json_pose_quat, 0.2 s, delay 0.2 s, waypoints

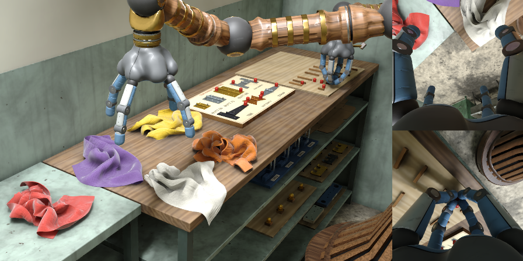R 376 -345 42, 0 0 -100, 9 100 0, 7, tips 0 -13 178, 13 0 178, 0 13 178, -14 0 178. L 520 799 260, 0 0 -100, 0 -100 0, 195, tips 0 110 179, 110 0 179, 0 -110 179, -110 0 179. Base. Camera -95 1694 746, 43 -79 -43, -87 -49 2
{"right": {"position": [0.376, -0.345, 0.042], "rotation": [0.002, -0.043, -0.999, 0.000], "gripper": 0.007, "thumb": [0.000, -0.013, 0.178], "index": [0.013, 0.000, 0.178], "middle": [0.000, 0.013, 0.178], "ring": [-0.014, 0.000, 0.178]}, "left": {"position": [0.520, 0.799, 0.260], "rotation": [0.000, -1.000, 0.000, 0.001], "gripper": 0.195, "thumb": [0.000, 0.110, 0.179], "index": [0.110, 0.000, 0.179], "middle": [0.000, -0.110, 0.179], "ring": [-0.110, 0.000, 0.179]}, "base": [0.000, 0.000, 0.000]}

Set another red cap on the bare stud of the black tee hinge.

{"right": {"position": [0.408, -0.282, 0.080], "gripper": 0.000, "thumb": [0.000, 0.009, 0.163], "index": [-0.020, 0.000, 0.154], "middle": [0.000, -0.019, 0.154], "ring": [0.019, 0.000, 0.154]}, "left": {"position": [0.520, 0.799, 0.259]}}
